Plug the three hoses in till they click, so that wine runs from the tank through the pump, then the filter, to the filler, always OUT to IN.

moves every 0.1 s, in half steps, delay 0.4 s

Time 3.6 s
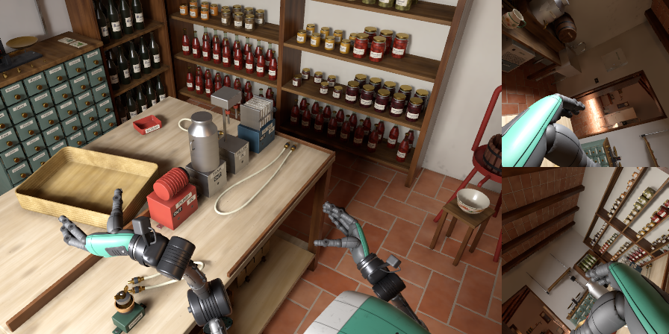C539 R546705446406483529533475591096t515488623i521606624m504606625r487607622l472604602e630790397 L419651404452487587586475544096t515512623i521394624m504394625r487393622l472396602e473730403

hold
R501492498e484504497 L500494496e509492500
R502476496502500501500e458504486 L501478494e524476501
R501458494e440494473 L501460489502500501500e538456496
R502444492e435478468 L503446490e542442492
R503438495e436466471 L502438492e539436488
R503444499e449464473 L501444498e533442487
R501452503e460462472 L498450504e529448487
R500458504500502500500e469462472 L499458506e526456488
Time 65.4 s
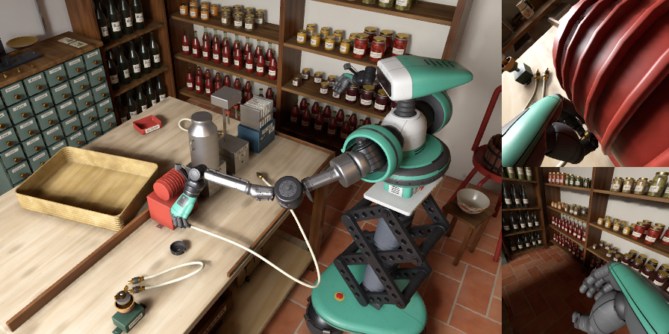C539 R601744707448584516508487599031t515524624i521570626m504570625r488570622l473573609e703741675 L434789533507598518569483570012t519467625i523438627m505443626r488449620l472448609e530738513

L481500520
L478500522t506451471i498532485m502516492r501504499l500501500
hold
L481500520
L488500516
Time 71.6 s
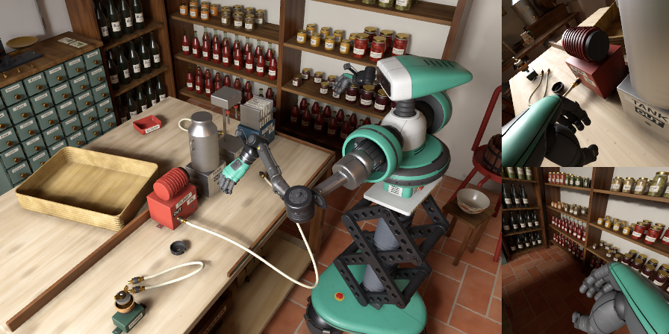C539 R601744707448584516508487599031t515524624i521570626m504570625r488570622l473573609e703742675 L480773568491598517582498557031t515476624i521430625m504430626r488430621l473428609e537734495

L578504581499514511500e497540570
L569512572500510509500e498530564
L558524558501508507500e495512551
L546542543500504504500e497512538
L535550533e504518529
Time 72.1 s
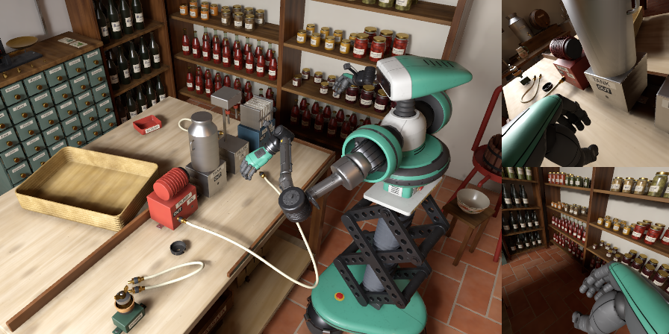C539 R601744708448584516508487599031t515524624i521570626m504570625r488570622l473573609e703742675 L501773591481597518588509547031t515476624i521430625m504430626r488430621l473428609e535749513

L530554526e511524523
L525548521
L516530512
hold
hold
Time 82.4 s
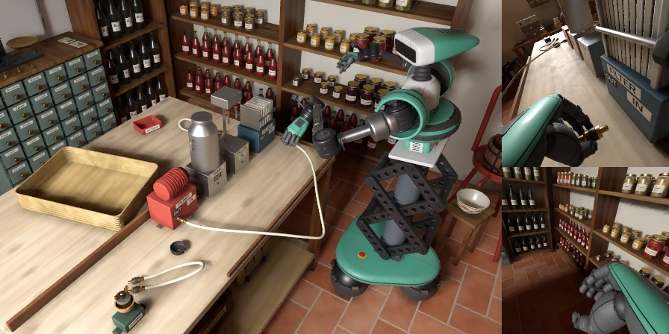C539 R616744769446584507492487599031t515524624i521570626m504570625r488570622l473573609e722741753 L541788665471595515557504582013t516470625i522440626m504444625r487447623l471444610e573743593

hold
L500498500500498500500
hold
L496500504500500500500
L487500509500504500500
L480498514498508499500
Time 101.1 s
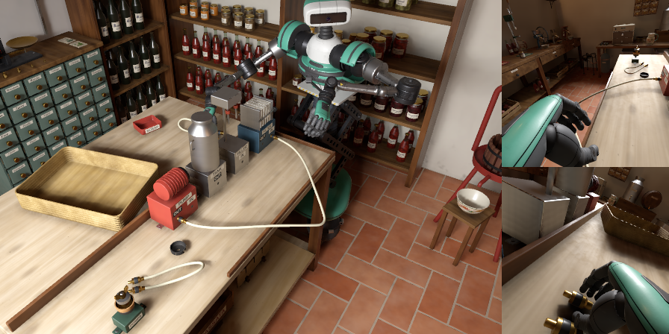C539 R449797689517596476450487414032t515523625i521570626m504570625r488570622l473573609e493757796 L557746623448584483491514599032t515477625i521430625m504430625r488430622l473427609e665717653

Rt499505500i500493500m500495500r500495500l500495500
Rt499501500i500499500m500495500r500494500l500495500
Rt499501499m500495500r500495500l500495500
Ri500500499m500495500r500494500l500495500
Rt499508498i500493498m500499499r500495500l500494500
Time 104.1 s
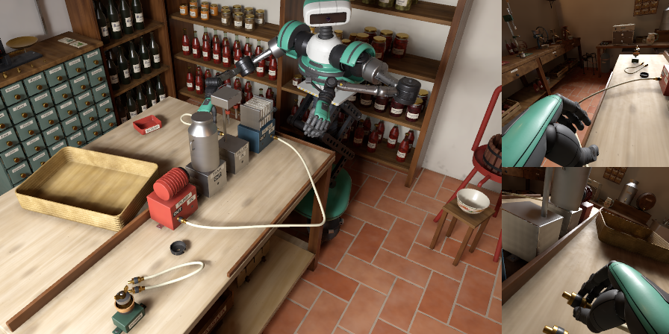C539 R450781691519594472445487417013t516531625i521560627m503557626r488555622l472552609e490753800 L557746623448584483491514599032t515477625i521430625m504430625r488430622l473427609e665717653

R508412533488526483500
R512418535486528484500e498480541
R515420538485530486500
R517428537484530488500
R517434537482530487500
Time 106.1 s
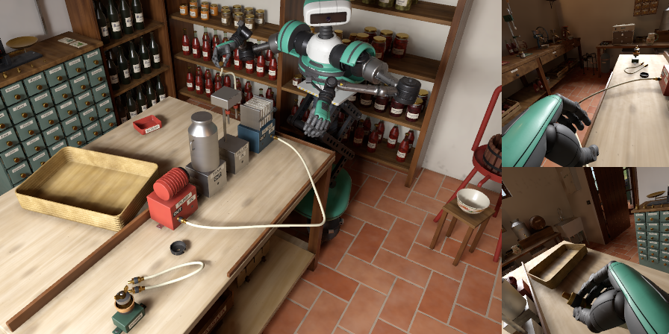C539 R462714721494554416400498506013t516531625i521560627m503557626r488555622l472552609e492744825 L557746623448584483491514599032t515477625i521430625m504430625r488430622l473427609e665717653

hold
hold
hold
hold
hold
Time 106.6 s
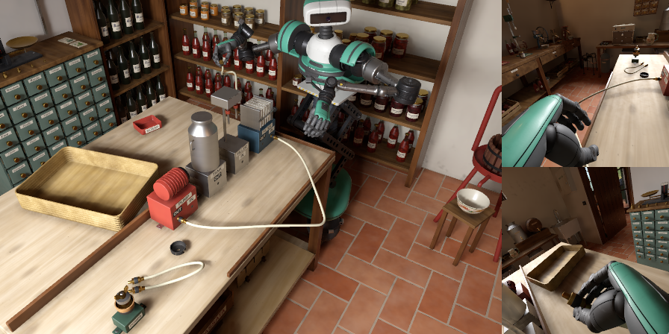C539 R462714721493554416400498507013t516531625i521560627m503557626r488555622l472552609e492744825 L557746623448584483491514599032t515477625i521430625m504430625r488430622l473427609e665717653

hold
hold
hold
hold
hold
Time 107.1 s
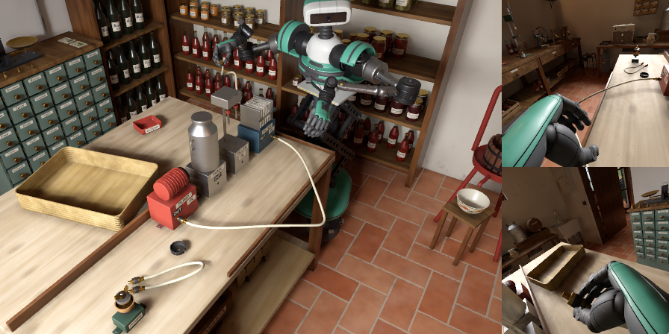C539 R462714721493554416400498507013t516531625i521560627m503557626r488555622l472552609e492744825 L557746623448584483491514599032t515477625i521430625m504430625r488430622l473427609e665717653

hold
hold
hold
hold
B500500499
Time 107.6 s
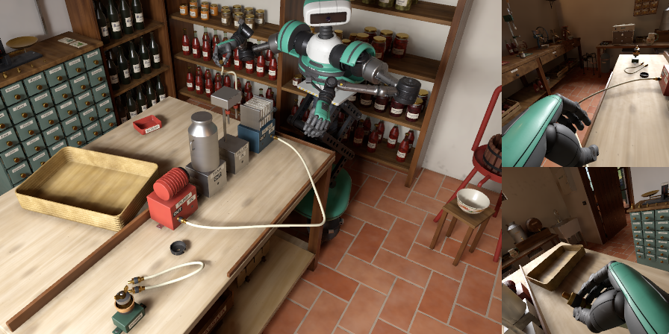C539 R462714721493554416400498507013t516531625i521560627m503557626r488555622l472552609e492744825 L557746623448584483491514599032t515477625i521430625m504430625r488430622l473427609e665717653

B496502492
B489506479
B481512463
B475517448
B469521437
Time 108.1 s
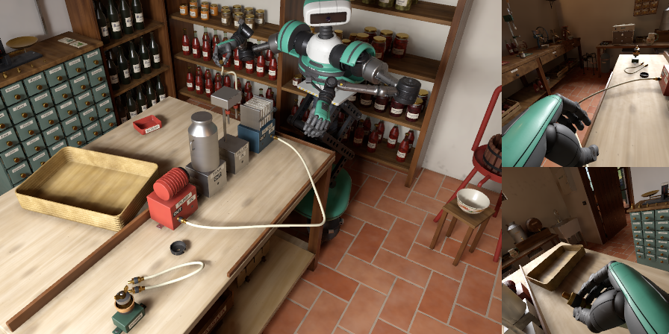C539 R462714721493554416400498507013t516531625i521560627m503557626r488555622l472552609e492744826 L556746623448584483491514599032t515477625i521430625m504430625r488430622l473427609e665717653

B465524428
B462526423
B462526421
B463525424
B467523430
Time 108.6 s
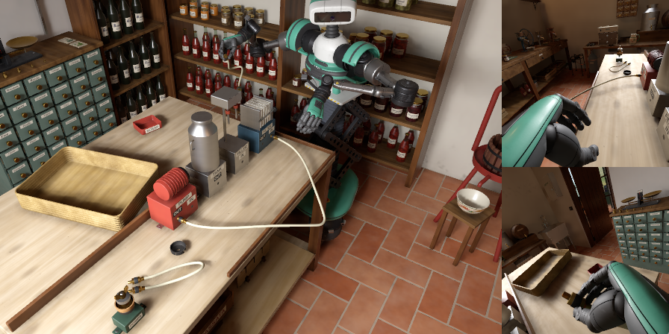C539 R470714745480554418403498523013t516531625i521560627m503557626r488555622l472552609e520744846 L548746633446584492507514599032t515477625i521430625m504430625r488430622l473427609e659717645

B471520440
B477515452
B483510466
B491505482
B497503493
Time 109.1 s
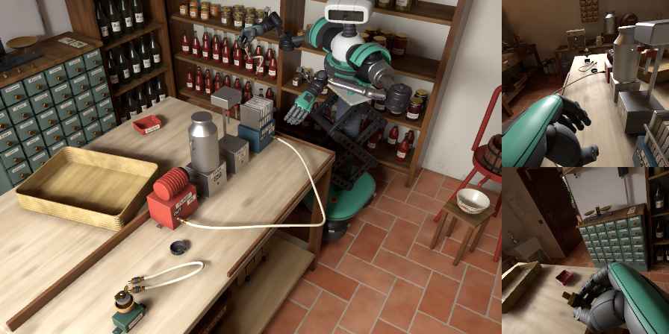C539 R490713778461553425411498545013t516531625i521560627m503557626r488555622l472552609e557744863 L539746651445584505530514594032t515477625i521430625m504430625r488430622l473427609e650717637

B498504496
B496509492
B493514487
B491519482
B489523478
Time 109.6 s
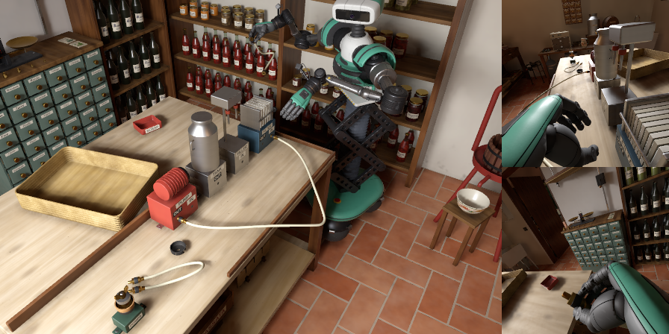C539 R500713791453554430416498554013t516531625i521560627m503557626r488555622l472552609e577744868 L536746660446584510540514591032t515477625i521430625m504430625r488430622l473427609e645717633

B487527474
B485531470
B484534466
B482538463
B481541460
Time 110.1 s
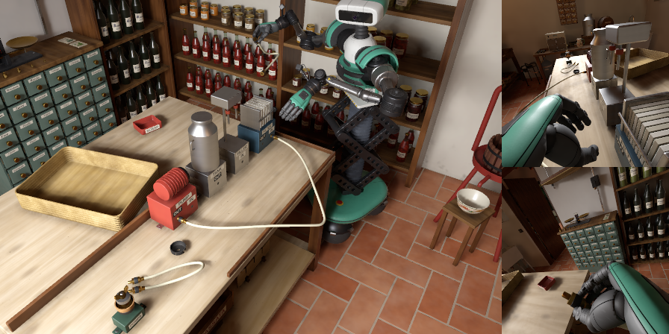C539 R508713791450554432419498559013t516531625i521560627m503557626r488555622l472552609e590744863 L536746658447584513545514588032t515477625i521430625m504430625r488430622l473427609e643717625

B479545457
B479547454
B478549452
B477551450
B476553449
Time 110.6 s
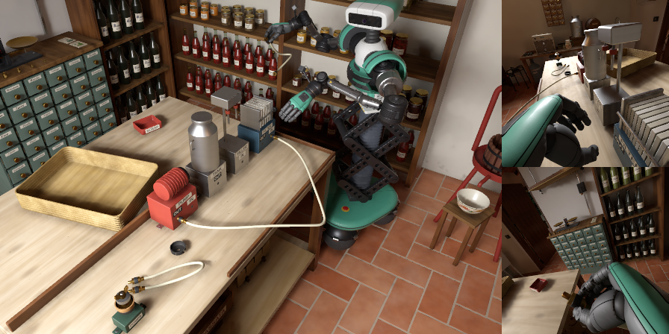C539 R523714792442554438426498567013t516531625i521560627m503557626r488555622l472552609e611744855 L536746657449584519554514583032t515477625i521430625m504430625r488430622l473427609e640717613

R501498498 B476554448
B476554447
B476554447
B476554447
B476554448
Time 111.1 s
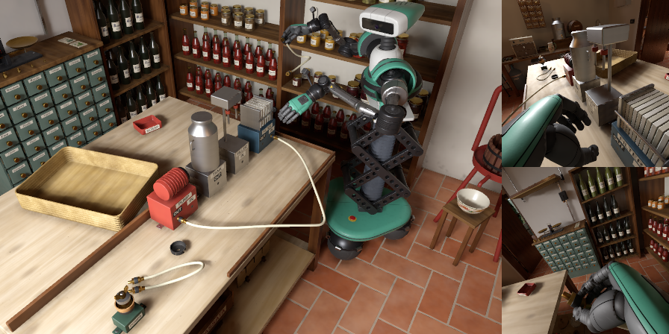C539 R548714789432554450440498580013t516531625i521560627m503557626r488555622l472552609e649744832 L535746653453584528569514571032t515477625i521430625m504430625r488430622l473427609e628717589

B476553448
B477551450
B477549452
B478547454
B479545456
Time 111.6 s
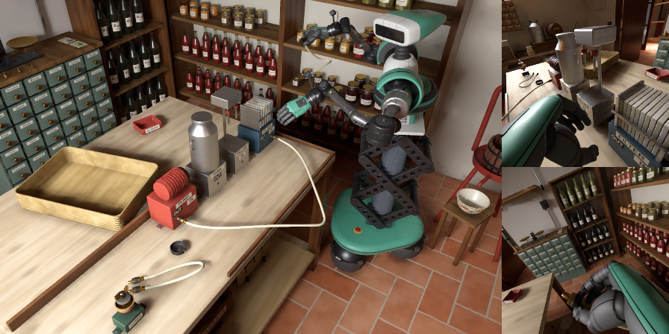C539 R569713782425554462454498589013t516531625i521560627m503557626r488555622l472552609e673744811 L534746651459584536579514559032t515477625i521430625m504430625r488430622l473427609e617717574

B481542459
B482539462
B484536465
B485532469
B487528473
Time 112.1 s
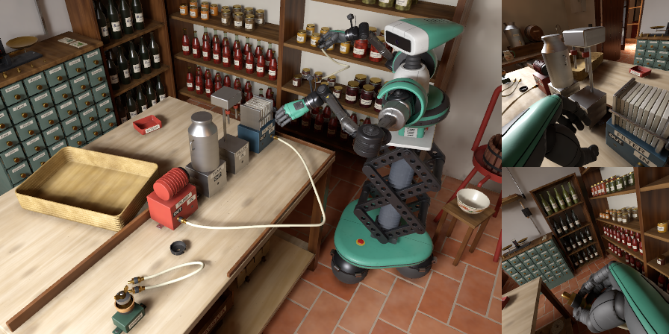C539 R589713772419554475469498595013t516531625i521560627m503557626r488555622l472552609e697744784 L533746648465584542588514545032t515477625i521430625m504430625r488430622l473427609e602717559

B488523477
B491519481
B493514485
B495510490
B497506494
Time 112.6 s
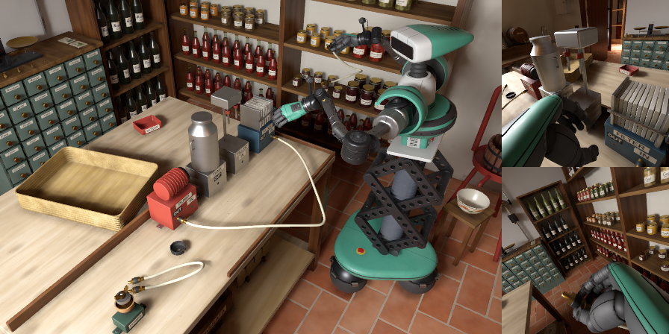C539 R602713763417554485481498598013t516531625i521560627m503557626r488555622l472552609e710744762 L532746646470584546593514534032t515477625i521430625m504430625r488430622l473427609e590717549

B499503498
B500505500
B499509501
B499516500
B499521500
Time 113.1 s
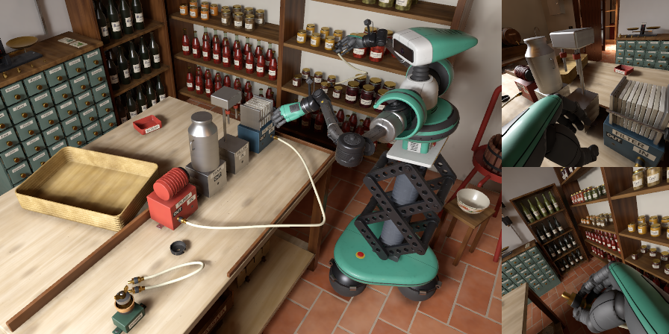C539 R607713759416554489485498599013t516531625i521560627m503557626r488555622l472552609e715744753 L531746646473584547594514530032t515477625i521430625m504430625r488430622l473427609e584717546

B499527500
B498531500
B498536500
B498541500
B498545500
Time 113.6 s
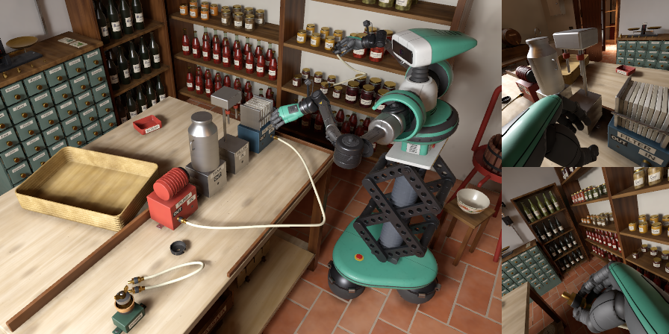C539 R604714755416554488485498599013t516531625i521560627m503557626r488555622l472552609e712744748 L529746641472584547594514530032t515477625i521430625m504430625r488430622l473427609e581717542

B498549500
B498553500
B497556500
B497559500
B497561500
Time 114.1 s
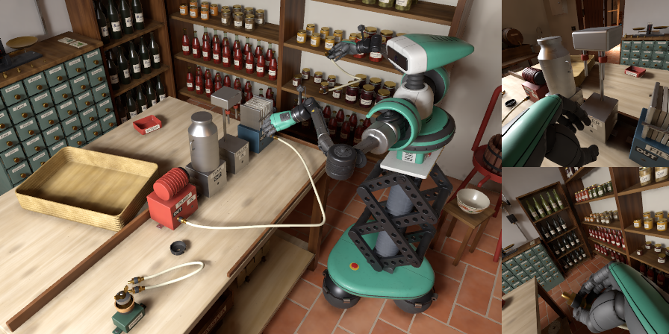C539 R593714737416554488485498599013t516531625i521560627m503557626r488555622l472552609e700744728 L518746623472584547594514530032t515477625i521430625m504430625r488430622l473427609e569717522

B497564500
B497565499
B497567500
B497567500
B496568500
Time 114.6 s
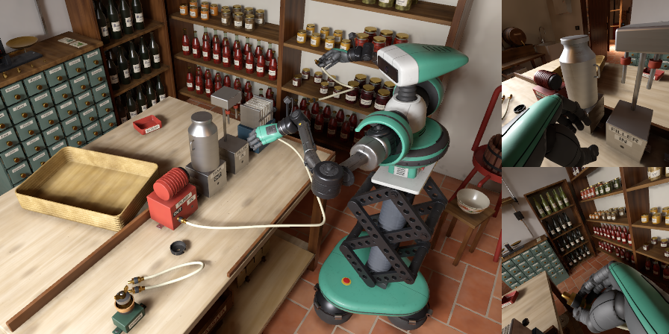C539 R578713712416554488485498599013t516531625i521560627m503557626r488555622l472552609e684744703 L502746599472584547594514530032t515477625i521430625m504430625r488430622l473427609e554717497

B497567499
B497567500
B497565500
B496564500
B497562500
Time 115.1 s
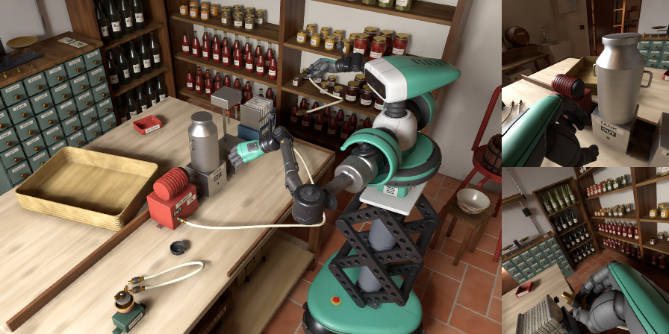C539 R560714683416554489485498599013t516531625i521560627m503557626r488555622l472552609e667744674 L485746570473584547594514530032t515477625i521430625m504430625r488430622l473427609e536717468

B497560500
B498557500
B497553500
B498550500
B497546500
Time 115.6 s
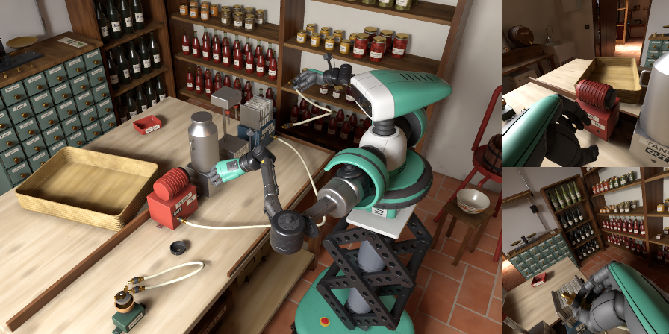C539 R545714659416554489485498599013t516531625i521560627m503557626r488555622l472552609e653744652 L469746546473584547594514530032t515477625i521430625m504430625r488430622l473427609e522717446

B498542500
B498537500
B499532500
B499527500
B499522500
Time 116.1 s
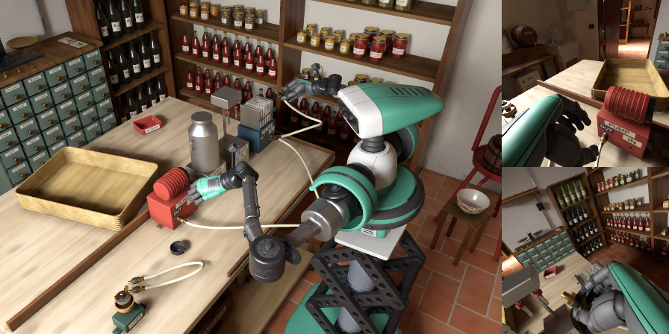C539 R531713636416554489486498599013t516531625i521560627m503557626r488555622l472552609e639744630 L455746523473584547594514530032t515477625i521430625m504430625r488430622l473427609e508717424

B499517500
B499511500
B500506500
hold
hold
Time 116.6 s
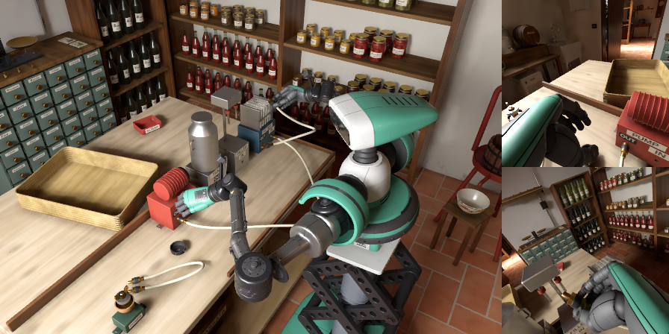C539 R522713623416554489485498599013t516531625i521560627m503557626r488555622l472552609e631744617 L447746510473584547594514530032t515477625i521430625m504430625r488430622l473427609e500717411

hold
hold
hold
hold
hold
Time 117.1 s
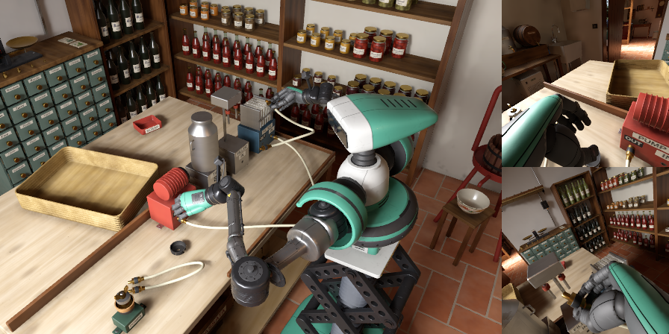C539 R521714621416554489486498599013t516531625i521560627m503557626r488555622l472552609e629744614 L446746508473584547594514530032t515477625i521430625m504430625r488430622l473427609e498717408

hold
hold
hold
hold
hold
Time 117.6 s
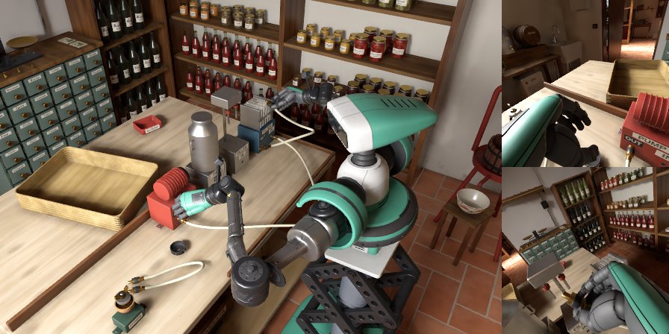C539 R521713621416554489485498599013t516531625i521560627m503557626r488555622l472552609e629744614 L446746508473584547594514530032t515477625i521430625m504430625r488430622l473427609e498717408

hold
R511520505499506493500
R521542512499512484500
R532564520497518474500
R537576525496522471500
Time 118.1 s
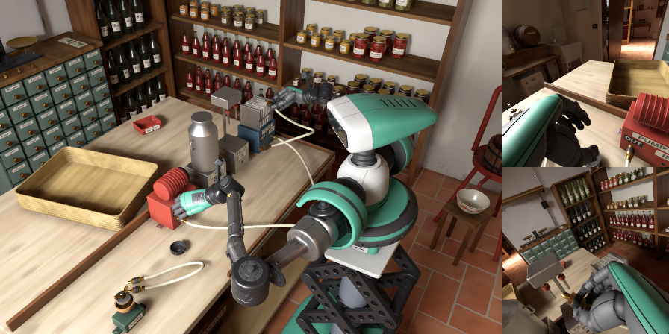C539 R521713621416554489485498599013t516531625i521560627m503557626r488555622l472552609e629744614 L446746508473584547594514530032t515477625i521430625m504430625r488430622l473427609e498717408

R539584526497526470500
R539586526498526468500
R540586527497524465500
R540586528496524467500
R535586528496526467500
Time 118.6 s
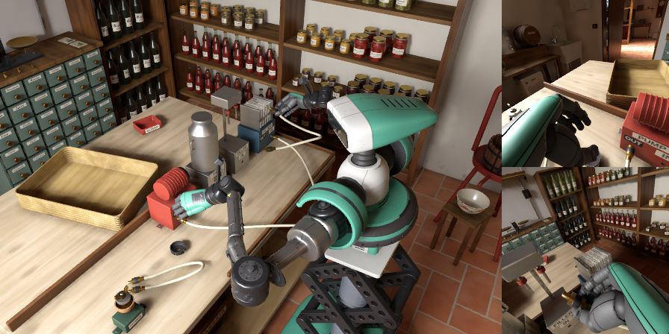C539 R527725625424565497496501600013t516531625i521560627m503557626r488555622l472552609e634743614 L446746508473584547594514530032t515477625i521430625m504430625r488430622l473427609e498717408

R528584529495526469500
R515582532494526471500
R506580534492526471500
R495574538490526475500
R488572539490526475500
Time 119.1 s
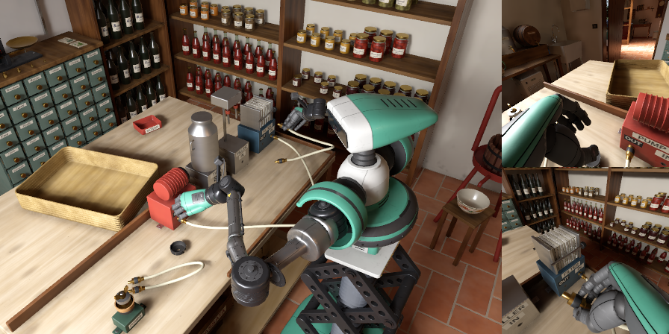C539 R537748632445583509519502598013t516531625i521560627m503557626r488555622l472552609e637743613 L446746508473584547594514530032t515477625i521430625m504430625r488430622l473427609e498717408

R481572539491526478500
R476574539491526478500e429522494
R471572541493522483500e435516492
R466566541495514488500e442512491
R464554536
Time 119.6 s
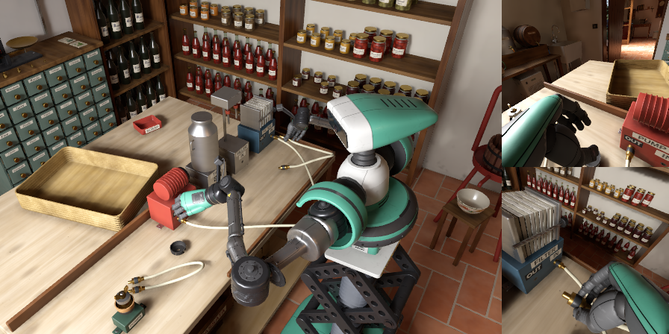C539 R539768641468594513540501591013t516531625i521560627m503557626r488555622l472552609e626749612 L446746508473584547594514530032t515477625i521430625m504430625r488430622l473427609e498717408

R467544531499502497500
R480524519
hold
R500498500501500503500
hold
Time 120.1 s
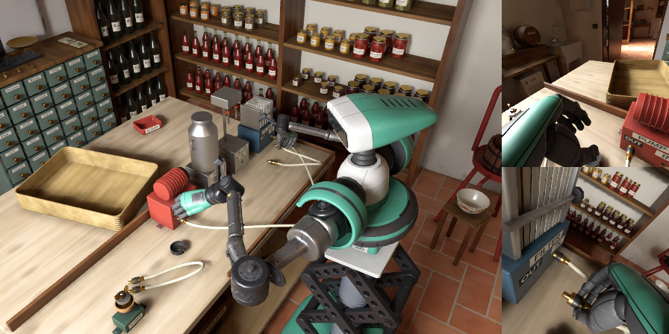C539 R533785651483598511554500584013t516531625i521560627m503557626r488555622l472552609e610754610 L446746508473584547594514530032t515477625i521430625m504430625r488430622l473427609e498717408

hold
R490500506
R479500510501498503500
R473500514
R474500512501498503500
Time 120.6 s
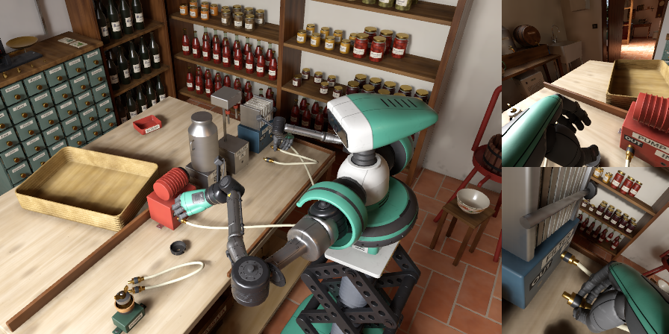C539 R530789653483598511554500584013t516531625i521560627m503557626r488555622l472552609e607754609 L446746508473584547594514530032t515477625i521430625m504430625r488430622l473427609e498717408

R473500514501498503500t500522493i500484495m501494498r500498499
R476500513501498503500
R485500508
Rl500499500
hold
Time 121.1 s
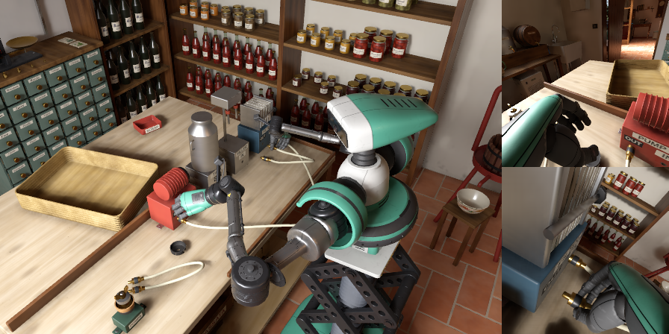C539 R526789656481598512553500584013t516531625i521560627m503557626r488555622l472552609e604754609 L446746508473584547594514530032t515477625i521430625m504430625r488430622l473427609e498717408

hold
R501498503
R499498506
R496498507
R496500504
R494500504
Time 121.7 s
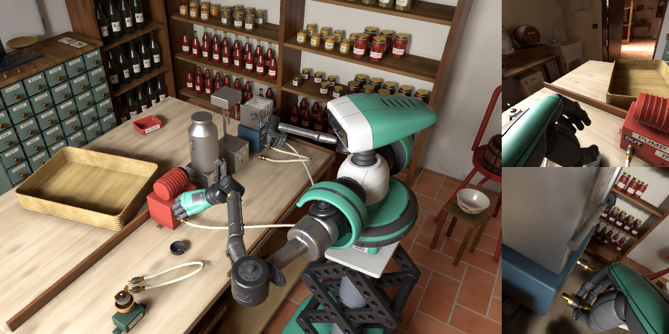C539 R522789657480597512553500585014t516529625i522559627m504557626r487555622l472551609e601754609 L446746508473584547594514530032t515477625i521430625m504430625r488430622l473427609e498717408

R494498504
R493498505
R493498505
R493500505
R491500505t501526491i498484494m500493497
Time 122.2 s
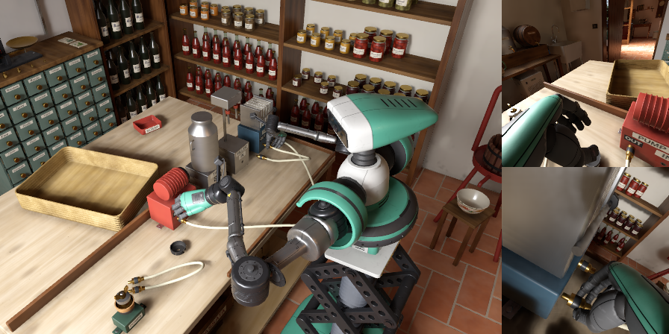C539 R521789659480597512553500585014t516529625i522559627m504557626r487555622l472551609e599753609 L446746508473584547594514530032t515477625i521430625m504430625r488430622l473427609e498717408

Rt502529490i498483493m501492496
Rt503531489i498481493r501496499
hold
hold
R490500502500508500500t504535485i499478491m500490495r500495498
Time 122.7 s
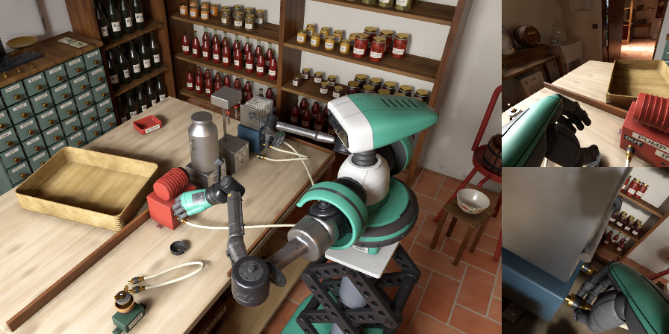C539 R520789659481597512553500585013t515529625i522559627m504557626r487556622l472551609e598753608 L446746508473584547594514530032t515477625i521430625m504430625r488430622l473427609e498717408

R486498502499514497500t506548475i499471486m500486493r501493497
R483498503498512499500t507550472i500469485m501485492
R483500507i502469485l500499500
R485502508t508550472
R480500508
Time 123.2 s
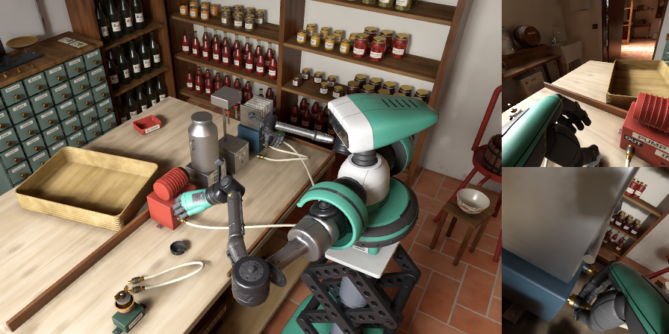C539 R520789659481597512555500583013t514530625i517559627m504557626r487555622l472551609e597753608 L446746507472584547594514530032t515477625i521430625m504430625r488430622l473427609e498717408

R478500509
R474500512
R471500513
R470500512501498503500
R475500510
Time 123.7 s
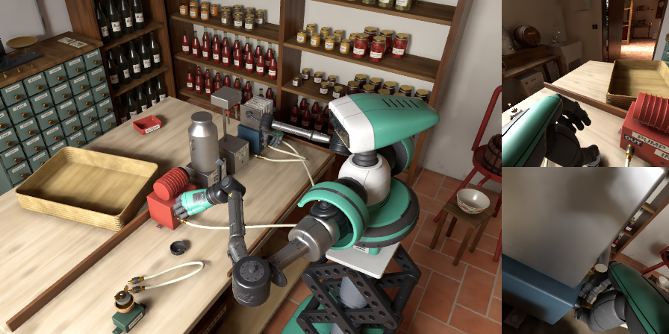C539 R519788660483598512559500581012t513531625i521558627m505557626r488556622l472550609e592752607 L446746507472584547594514530032t515477625i521430625m504430625r488430622l473427609e498717408

hold
R484502505
R491502500
R499502497
R504502493
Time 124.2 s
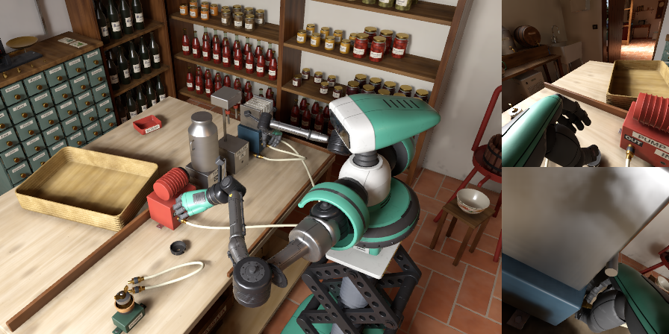C539 R518788661484598512559500581013t513530625i521558627m505558626r488556622l472550609e590751607 L447745507472584548594514530032t515477625i521430625m504430625r488430622l473427609e498717408

hold
R501500494
R500500496
hold
hold
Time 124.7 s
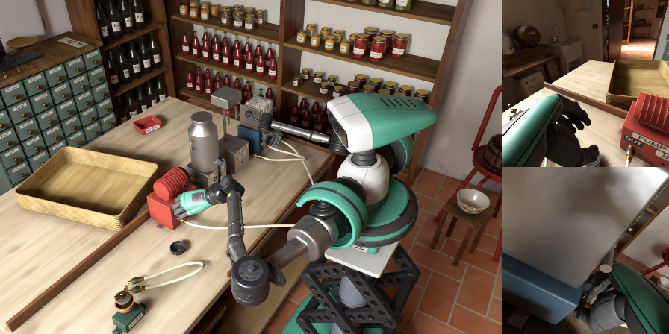C539 R518788660482598513558500581012t515531625i522559627m505557626r488555622l472550609e592752607 L445746508473584547594514530032t515477625i521430625m504430625r488430622l473427609e498717408

R499500497t506546475i497471487m499486493r500495497l500501500
R499500497500500500500t503533487i498481492m499491495r500498498l500504501
R502494496t500508498i499499498m499503499r500506499l500512501e505494507
R505486494500498500500t500494499i500509498m500511499r500509499l500521500
R511472487504494500500t500491499i500511498m500513499r500512500
R511462474510488498500t500490499i500511498m500511500r500511500l501510499
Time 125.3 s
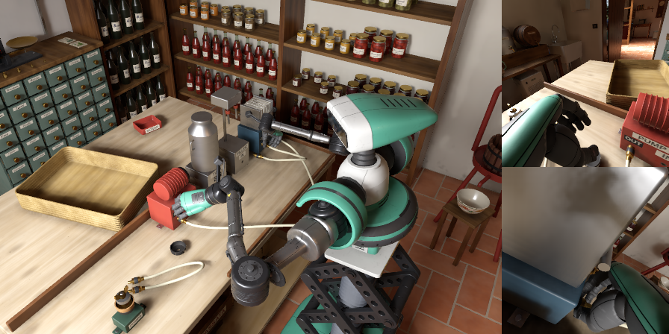C539 R518788660482598513558500581012t515531625i522559627m504557626r488555622l472550609e593752607 L446746508473584547594514530032t515477625i521430625m504430625r488430622l473427609e498717408

R502466454515482496500t500495500i500505500m500504500l501503500
R493476438517478497500t500499500i500500501l500501500
R483500436514480498500t500501500i500498501m500499500
R478518445510486498500r500500501
R476534463t500501500
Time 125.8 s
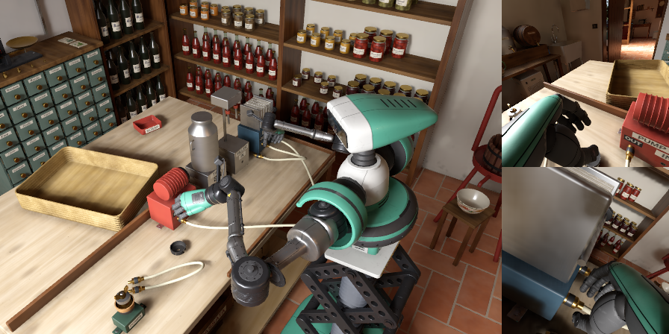C539 R519783657482597516554496584034t515523624i521571625m504571625r488569621l472572609e596752609 L446746508473584547594514530032t515477625i521430625m504430625r488430622l473427609e498717408

R478536480
R487526494
R496510498
hold
hold
